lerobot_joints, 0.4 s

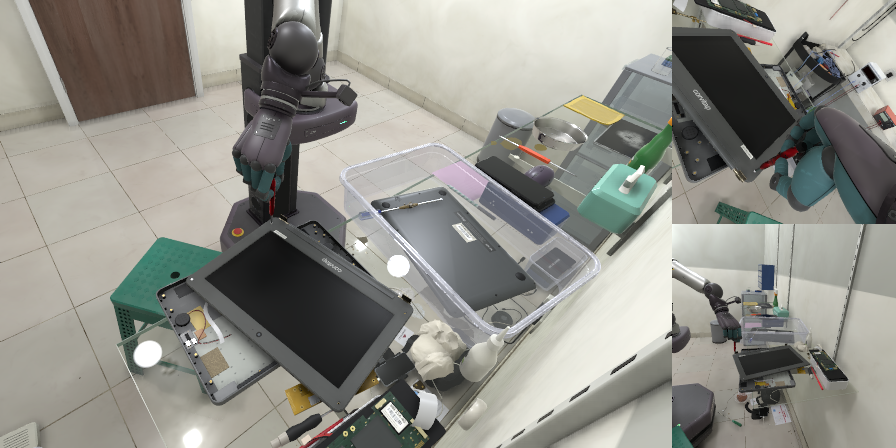R joints 55 21 18 90 -32 35 36, 474 -397 91, 1 -6 -100, 55 -83 6, 1, tips 19 35 107, 19 55 108, 7 45 63, -10 43 56, -22 42 51. Torso joints 522. Camera 878 -664 503, -48 53 -70, 65 75 12
{"j1.pos": 55.3, "j2.pos": 20.9, "j3.pos": 17.8, "j4.pos": 89.8, "j5.pos": -31.9, "j6.pos": 34.9, "j7.pos": 36.0, "grip.pos": 1, "thumb_x.pos": 19.0, "thumb_y.pos": 34.5, "thumb_z.pos": 106.5, "index_x.pos": 18.8, "index_y.pos": 55.0, "index_z.pos": 108.0, "middle_x.pos": 6.7, "middle_y.pos": 45.3, "middle_z.pos": 62.9, "ring_x.pos": -10.5, "ring_y.pos": 42.6, "ring_z.pos": 56.1, "little_x.pos": -22.1, "little_y.pos": 42.2, "little_z.pos": 51.3, "t1.pos": 522.4}

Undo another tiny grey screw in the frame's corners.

{"j1.pos": 71.6, "j2.pos": 23.4, "j3.pos": 32.9, "j4.pos": 89.3, "j5.pos": -16.6, "j6.pos": 31.1, "j7.pos": 3.1, "grip.pos": 0, "thumb_x.pos": 19.8, "thumb_y.pos": 39.7, "thumb_z.pos": 104.4, "index_x.pos": 19.1, "index_y.pos": 49.7, "index_z.pos": 104.9, "middle_x.pos": 6.7, "middle_y.pos": 45.4, "middle_z.pos": 62.9, "ring_x.pos": -10.6, "ring_y.pos": 42.6, "ring_z.pos": 56.0, "little_x.pos": -21.7, "little_y.pos": 42.2, "little_z.pos": 51.4, "t1.pos": 522.3}
